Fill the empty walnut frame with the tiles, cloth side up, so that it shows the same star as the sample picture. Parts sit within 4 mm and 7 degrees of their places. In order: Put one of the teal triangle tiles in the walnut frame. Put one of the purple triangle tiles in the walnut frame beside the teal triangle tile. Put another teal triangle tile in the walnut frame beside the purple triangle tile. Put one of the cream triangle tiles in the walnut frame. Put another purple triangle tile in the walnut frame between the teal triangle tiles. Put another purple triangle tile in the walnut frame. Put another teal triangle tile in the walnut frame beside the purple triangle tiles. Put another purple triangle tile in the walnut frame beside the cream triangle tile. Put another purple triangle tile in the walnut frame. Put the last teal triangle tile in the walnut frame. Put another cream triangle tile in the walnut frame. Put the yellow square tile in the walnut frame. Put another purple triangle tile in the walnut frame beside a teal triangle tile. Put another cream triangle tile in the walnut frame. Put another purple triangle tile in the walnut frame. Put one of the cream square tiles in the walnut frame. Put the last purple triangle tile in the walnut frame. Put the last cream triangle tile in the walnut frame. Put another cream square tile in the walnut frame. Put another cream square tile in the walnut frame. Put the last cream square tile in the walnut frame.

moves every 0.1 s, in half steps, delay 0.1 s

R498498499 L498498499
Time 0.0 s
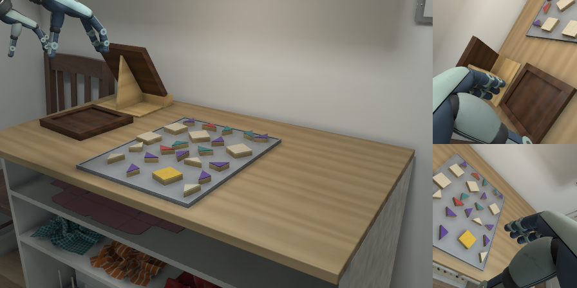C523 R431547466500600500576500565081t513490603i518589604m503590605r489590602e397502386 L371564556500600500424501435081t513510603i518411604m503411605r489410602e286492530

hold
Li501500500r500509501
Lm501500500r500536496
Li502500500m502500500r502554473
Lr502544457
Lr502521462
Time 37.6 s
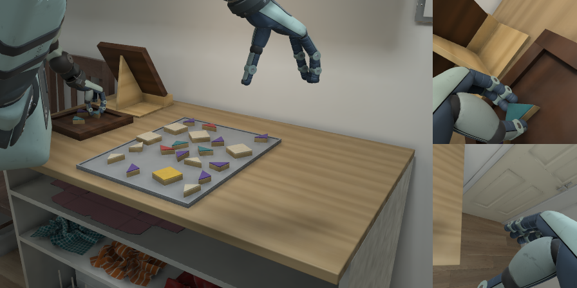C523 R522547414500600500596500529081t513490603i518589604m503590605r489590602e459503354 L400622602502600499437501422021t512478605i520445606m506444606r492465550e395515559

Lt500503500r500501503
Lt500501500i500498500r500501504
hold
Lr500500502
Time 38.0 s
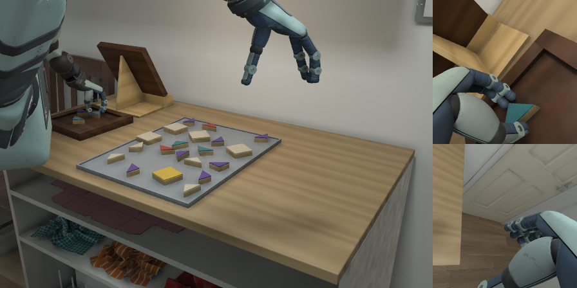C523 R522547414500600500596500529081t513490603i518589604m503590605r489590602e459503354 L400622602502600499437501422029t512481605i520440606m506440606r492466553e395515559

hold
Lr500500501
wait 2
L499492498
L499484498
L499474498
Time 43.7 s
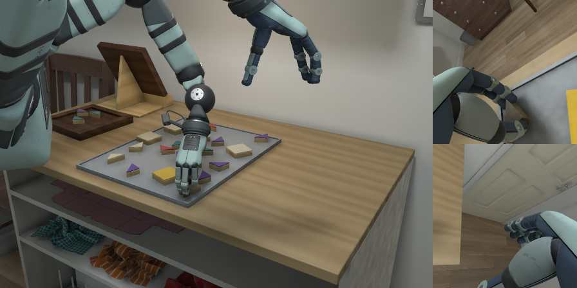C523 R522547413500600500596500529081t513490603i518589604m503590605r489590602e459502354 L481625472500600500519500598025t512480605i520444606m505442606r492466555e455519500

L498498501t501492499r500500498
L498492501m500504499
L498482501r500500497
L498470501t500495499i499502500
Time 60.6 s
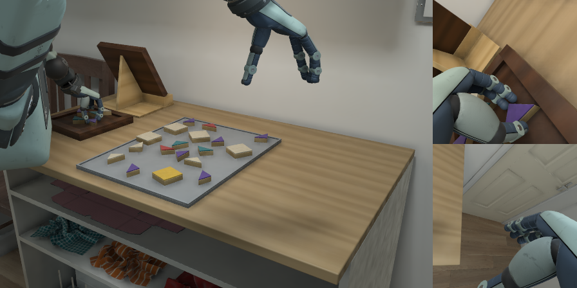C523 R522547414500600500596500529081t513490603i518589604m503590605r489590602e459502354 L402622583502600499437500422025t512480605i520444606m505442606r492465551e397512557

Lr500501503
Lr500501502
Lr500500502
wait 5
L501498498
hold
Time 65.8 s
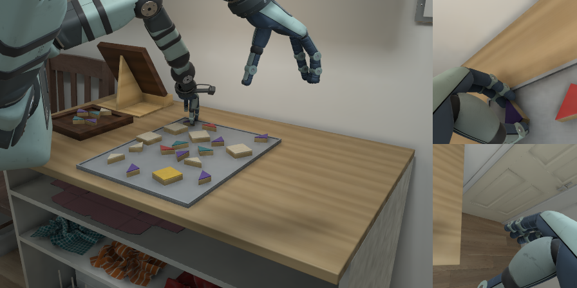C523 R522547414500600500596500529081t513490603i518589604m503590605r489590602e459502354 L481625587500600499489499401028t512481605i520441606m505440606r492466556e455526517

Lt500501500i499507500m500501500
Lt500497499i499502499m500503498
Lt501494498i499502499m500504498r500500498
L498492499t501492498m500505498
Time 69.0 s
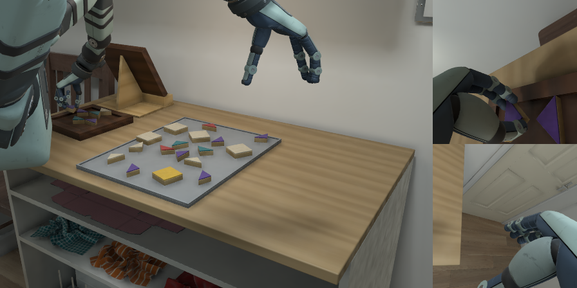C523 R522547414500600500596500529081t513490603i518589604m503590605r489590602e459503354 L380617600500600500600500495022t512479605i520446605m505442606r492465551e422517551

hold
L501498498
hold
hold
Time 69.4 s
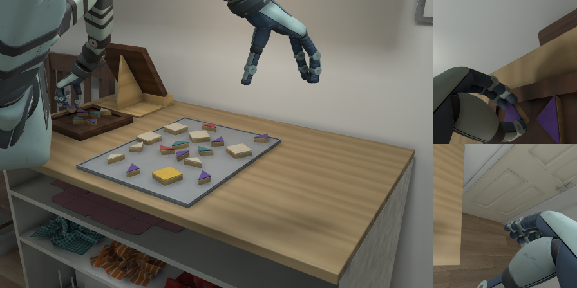C523 R522547414500600500596500529081t513490603i518589604m503590605r489590602e459503354 L381617600500600500600500495022t512479605i520446605m505442606r492465551e422517551

L499498498
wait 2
L499504498500494500500
L498510499498488501500
L498514499
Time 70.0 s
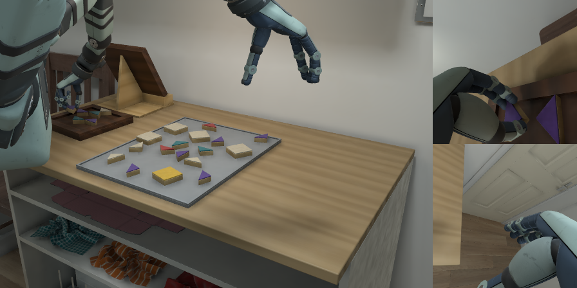C523 R522547414500600500596500529081t513490603i518589604m503590605r489590602e459503354 L381617600500600500600500498022t512479605i520446605m505442606r492465551e422517552

L498514499t501494499m500504499
L499512498
L499512498
L498508499
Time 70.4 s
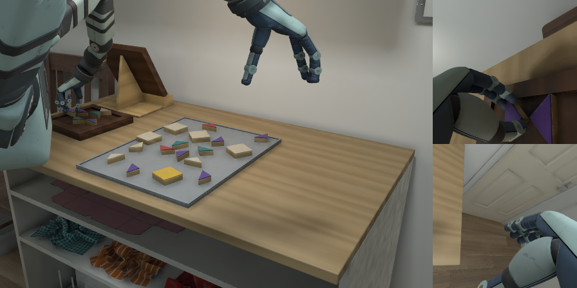C523 R522547414500600500596500529081t513490603i518589604m503590605r489590602e459503354 L381620600500600499600500500022t512479605i520446605m505442606r492465551e421520553

L498504501t501495499i500501500m500503499
Lt500498500m500501500
L498500499t500501500i500499500m500499500
hold
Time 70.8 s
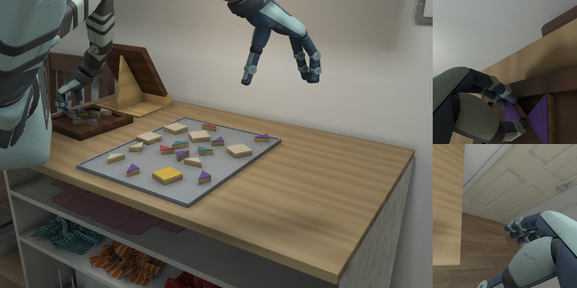C523 R522547414500600500596500529081t513490603i518589604m503590605r489590602e459503354 L380622601500600499600500500023t512479605i521446605m505442606r492465551e421521554

Lt500501500i500499500m500499500
Lt500501500i500498500m500499500
Lt500503500i500496500m500497500
Lt500505500i499492500m500494500r500500501
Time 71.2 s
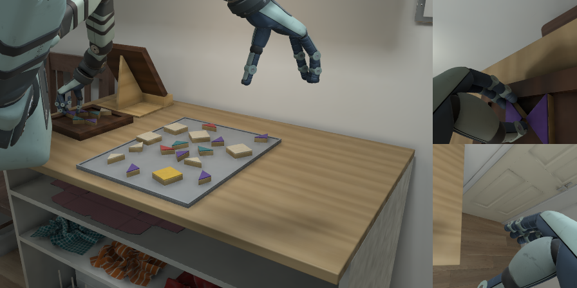C523 R522547414500600500596500529081t513490603i518589604m503590605r489590602e459503354 L380622601500600499600500500026t512481605i521444605m505440606r492465551e421521554

Lm500495499r500501503
Lt501502500m500499499r500501504
Li500499500
Lm500502500
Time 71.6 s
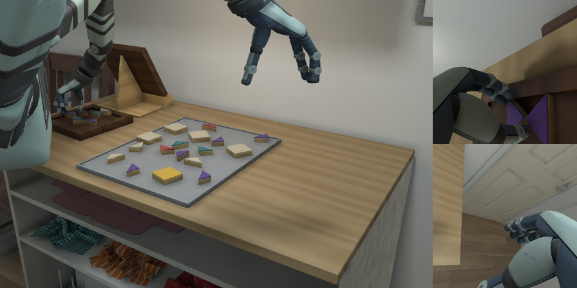C523 R522547414500600500596500529081t513490603i518589604m503590605r489590602e459503354 L380622601500600499600500500036t512485605i520437605m505436605r492466554e421521554

Lr500500501
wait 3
L499492498
L499484498
L499478498
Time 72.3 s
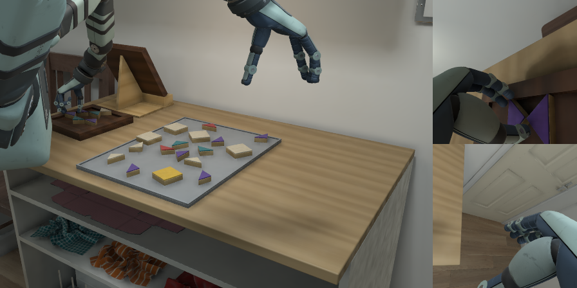C523 R522547414500600500596500529081t513490603i518589604m503590605r489590602e459503354 L380621601500600499600500500035t513485605i520437605m505437605r492466555e421521554

L501474496t500497500i500502500m500502500
L516474488500510500500t500495499
L534476474500520500500t500494499i500503500m500502500r500500498
L560480459501528498500t500498500i500501500r500500501e546470449
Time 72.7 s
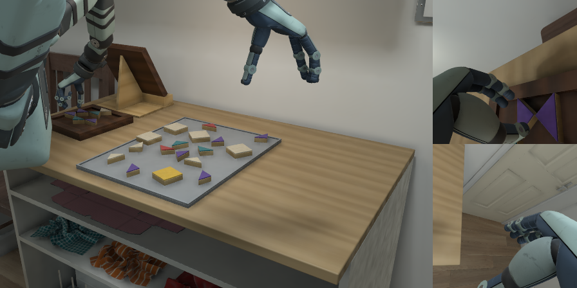C523 R521547414500600500596500529081t513490603i518589604m503590605r489590602e459503354 L383616599500600499600500496030t513481605i520439605m505439605r492466555e422517551

L580484446502530499500t500502500r500500501e554470436
L590488438502530501500r500500501
L591492437500528500500t500502500
L590496438500526500500
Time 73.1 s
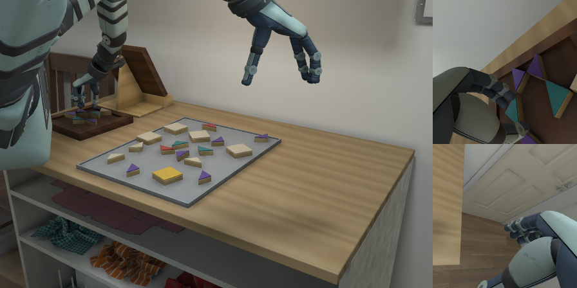C523 R522547414500600500596500529081t513490603i518589604m503590605r489590602e459502354 L400613588500600500597500474030t513482604i520439605m505439605r492466556e432510539

L590498440500526500500
L590498440500526500500
L590498438498526499500
L588500440499524498500
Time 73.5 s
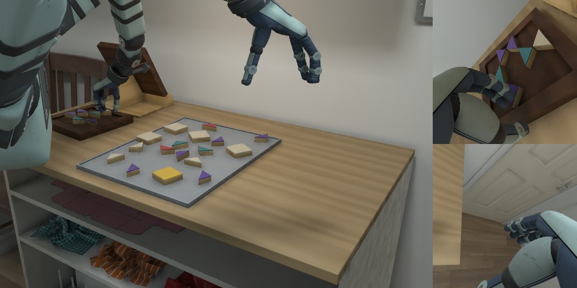C523 R522547414500600500596500529081t513490603i518589604m503590605r489590602e459502354 L419613575500600501590501456030t513482604i520439605m505439605r492466556e440507524

L590502440501524498500
L590502440500526500500
L589504442500526500500
L592504441498526499500
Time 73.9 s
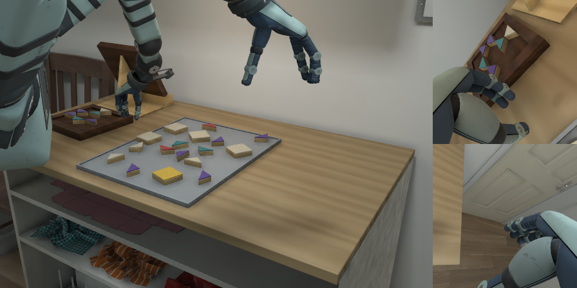C523 R522547414500600500596500529081t513490603i518589604m503590605r489590602e459502354 L438613562500600500580501440030t513482604i520439605m505439605r492466556e445506510

L590506440498526499500
L589508442500526500500e510508472
L589510442501528498500e507508496
L584512447499528498500e509512496
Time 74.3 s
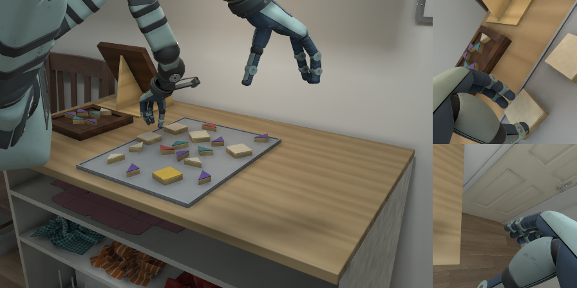C523 R522547413500600500596500529081t513490603i518589604m503590605r489590602e459502354 L458615549500600501567501426030t513482604i520439605m505439605r492466556e449508499

L574516452498528499500e514520494
L552516465500524500500e514520494
L531514480501520498500e510516501
L510508493
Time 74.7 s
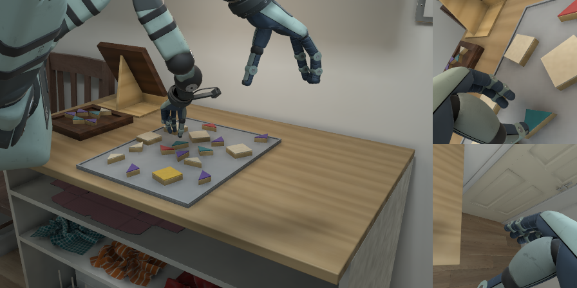C523 R522547413500600500596500529081t513490603i518589604m503590605r489590602e459502354 L471618540500600500554500416030t513482604i520439605m505439605r492466556e451511498

L501502498500504500500
hold
L498500501
L498502501
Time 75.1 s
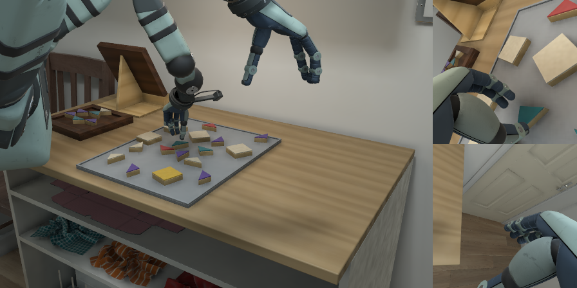C523 R522547413500600500596500529081t513490603i518589604m503590605r489590602e459502354 L473619539500600500549500413030t513482604i520439605m505439605r492466556e451512498

L498510501
L497518503
L497522503
L499522502t500498500i500502500m500502500
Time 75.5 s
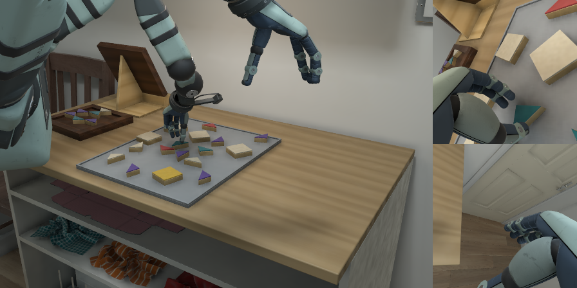C523 R522547413500600500596500529081t513490603i518589604m503590605r489590602e459502354 L472621539500600500549500413030t513482604i520439605m505439605r492466556e452514498

L498516501t500496500
L498510501t500499500m500501500
hold
Lt500501500
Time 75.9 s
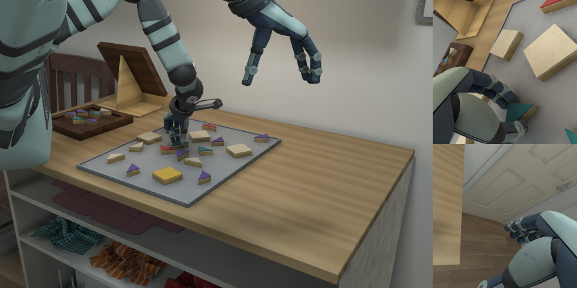C523 R522547413500600500596500529081t513490603i518589604m503590605r489590602e459502354 L473625539500600500549500413026t513480604i520441605m505441605r492466556e454516499

L498500499t500499500i500502500m500502500
Lt500495500i500505500m500505500
Lt500491500i500505500
Lt500495500i500505500m500505500
Lt500501500
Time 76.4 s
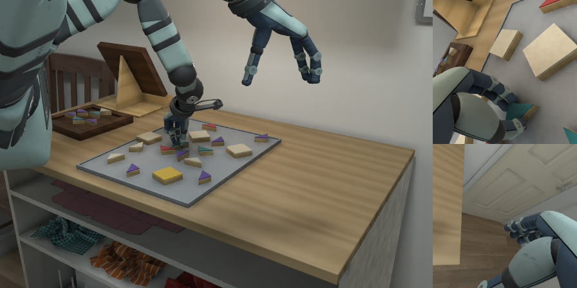C523 R522547413500600500596500529081t513490603i518589604m503590605r489590602e459502354 L473625539500600500549500413019t513476605i520445606m505445605r492466556e454517499

Lt500497499m500502499r500500499
L498498501t501494498i499502499m500502499r500500497
L498492501t501491498i499503499m500503499
L496482501
L496472501t500494499r500500498
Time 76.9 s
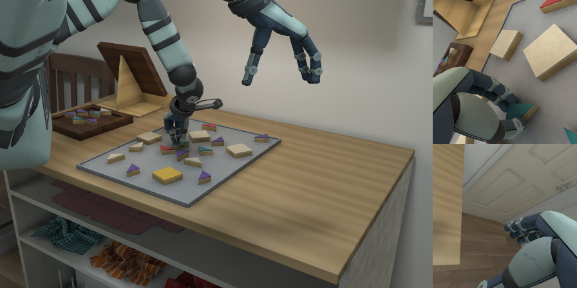C523 R522547413500600500596500529081t513490603i518589604m503590605r489590602e459502354 L473624539500600500549500413017t513476604i520446606m505446605r492466553e454516499

L493464502r500500498
L477466516500494500500r500500498
L453470532502490501500
L431478547504488501500
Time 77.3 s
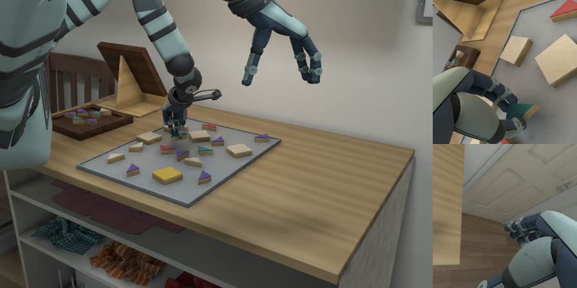C523 R522547413500600500596500529081t513490603i518589604m503590605r489590602e459502354 L471618541500600500550500414017t513476605i520446606m505446606r492466551e450511499

L415482557505488504500r500499499
L410488562505490504500
L410490562507490506500
L410492560509490507500
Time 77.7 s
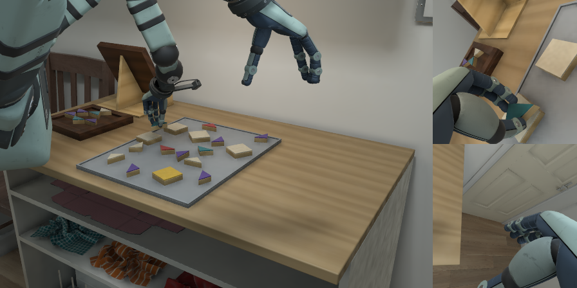C523 R522547413500600500596500529081t513490603i518589604m503590605r489590602e459502354 L455614552498600504557504418017t513476605i520446606m505446606r492465550e446506506

L408492561509490507500
L410494560509490507500
L408496561509488507500
L410498560510490507500
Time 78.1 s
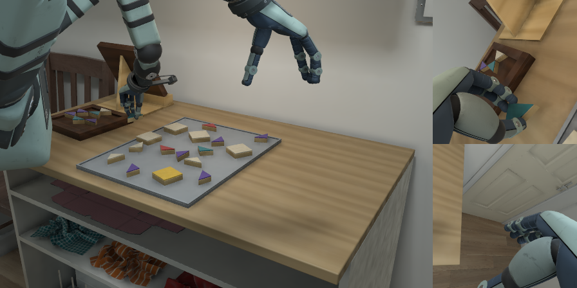C523 R522547413500600500596500529081t513490603i518589604m503590605r489590602e459502354 L438612564494599508562511422017t513476605i520446606m505446606r492465550e443505514

L408500561510490509500
L410500562511490512500
L410500562511490512500
L410502560513490512500
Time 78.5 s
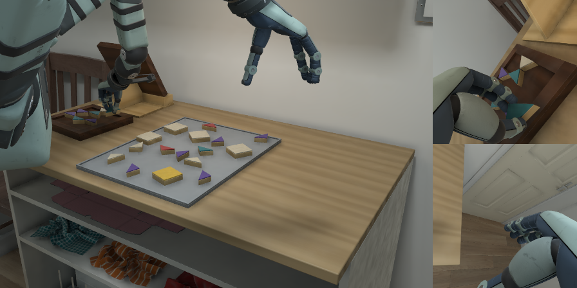C523 R522547414500600500596500529081t513490603i518589604m503590605r489590602e459502354 L417612579486598515568521429017t513476605i520446606m505446606r492465550e442509524

L410506560513490512500
L415508557513488514500
L423510551513488514500
L443512538513490514500
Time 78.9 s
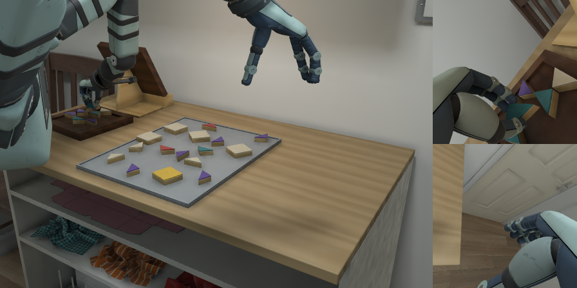C523 R522547414500600500596500529081t513490603i518589604m503590605r489590602e459502354 L398613592476594522571533437017t513476605i520446606m505446606r492465550e441518535

L464514523511494512500
L483510508507496506500
L494502500503498503500
hold
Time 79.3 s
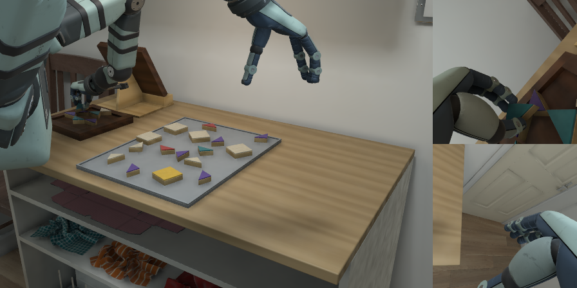C523 R522547414500600500596500529081t513490603i518589604m503590605r489590602e459502354 L389616598467590527571543444017t513476605i520446606m505446606r492465550e442527540

hold
L498504499
L498510499498502499500
L498514499
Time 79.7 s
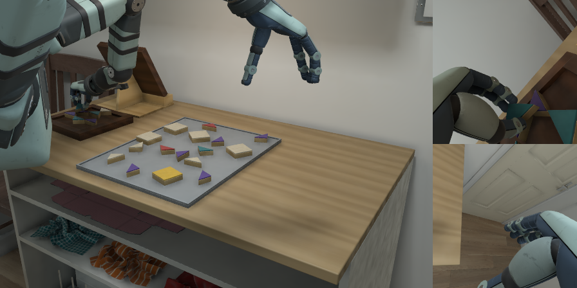C523 R522547414500600500596500529081t513490603i518589604m503590605r489590602e459502354 L389616598466590528571544444017t513476605i520446606m505446606r492465550e442528540

L498514499
L498514499
L498514499
L499510498
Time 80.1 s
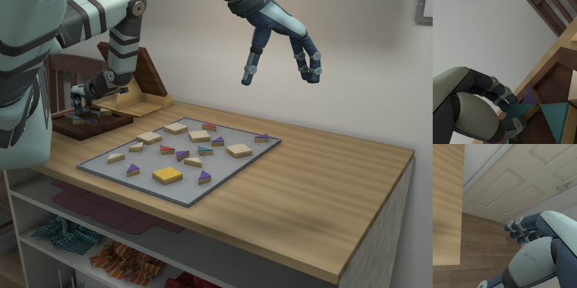C523 R522547414500600500596500529081t513490603i518589604m503590605r489590602e459502354 L389619598467590527570543443017t513476605i520446606m505446606r492465550e443530542

L499506498t500495499i500502499
L499504498t500498500i500501500m500501500
Lt500501500i500499500m500499500
L498500499
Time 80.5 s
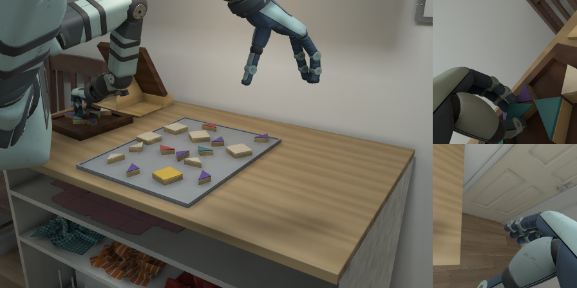C523 R522547414500600500596500529081t513490603i518589604m503590605r489590602e459502354 L389622598467590527570543443018t513476605i520446605m505446606r492465550e443532542

L496500501t500501500i500499500m500499500
L491498504t500501500i500499500m500499500
L488498507t500503500i500496500m500496500
L490498507t500504500i500495500m500495500r500500502
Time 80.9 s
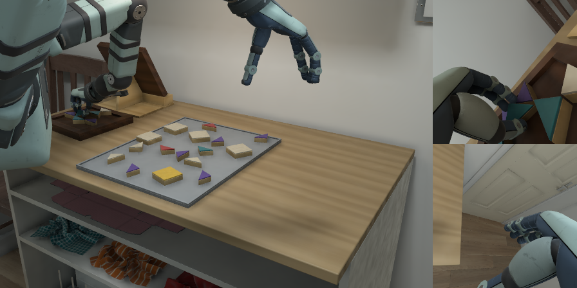C523 R522547414500600500596500529081t513490603i518589604m503590605r489590602e459502354 L388622598467590527570543443021t512478605i520445606m505445606r492465550e443532542

L491498504t500503500r500501504
L496498501r500501504
Lr500501503
Lr500500502
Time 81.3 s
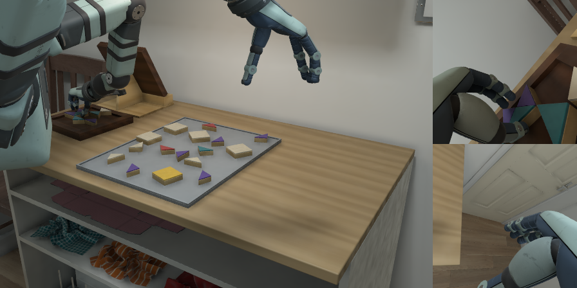C523 R522547414500600500596500529081t513490603i518589604m503590605r489590602e459502354 L387622599467590527570543443029t512481605i520440606m505440606r492466553e442532543

hold
Lr500500501
L501492498
L501484496
L501472496
L504464495501500498500
